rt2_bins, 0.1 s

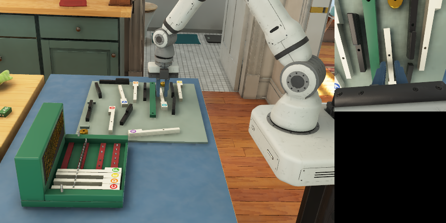R 442 -324 914, 0 0 -100, -100 3 0, 19. Camera 647 1046 1571, -15 -87 -47, -99 14 5

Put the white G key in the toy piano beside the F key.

0 128 128 128 128 128 128 212
